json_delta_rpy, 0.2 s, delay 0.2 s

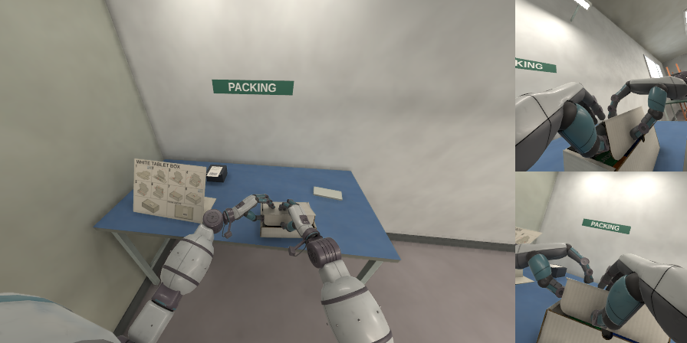R 665 62 926, 46 53 -71, 75 21 63, 48, tips 21 23 154, 29 92 154, 5 93 154. L 669 134 931, 40 -73 -56, -63 23 -74, 37, tips 21 -29 153, 30 -86 155, 5 -86 155. Base. Head 17 36. Camera 130 25 1552, 78 23 -58, 29 -96 0

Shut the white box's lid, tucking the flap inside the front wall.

{"right": {"rotation": {"roll": -0.1, "pitch": 0.3, "yaw": -0.2}, "grip": 0.38}, "left": {"position": {"x": -1.4, "y": 8.4, "z": 1.1}, "grip": 0.30, "thumb": {"thumb_x": 1.2, "thumb_y": -1.7, "thumb_z": 0.3}}}
